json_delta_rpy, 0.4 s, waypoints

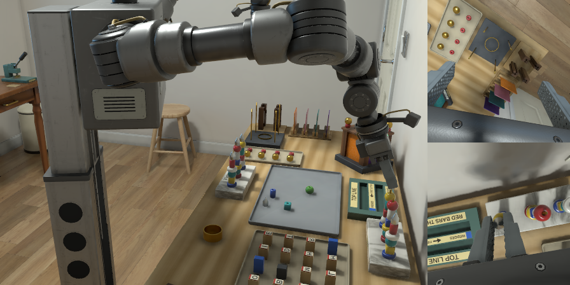R 656 -269 146, 39 -14 -91, -34 -94 0, 14. L 447 380 333, 0 0 -100, 0 100 0, 110. Camera 200 -1146 592, 6 93 -36, 100 -6 0

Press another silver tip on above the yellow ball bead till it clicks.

{"right": {"position": {"x": 0.3, "y": -1.5, "z": -14.4}, "rotation": {"roll": 0.1, "pitch": 0.0, "yaw": 0.0}, "grip": 0.00}, "left": {"position": {"x": 0.2, "y": -0.2, "z": -0.1}}}
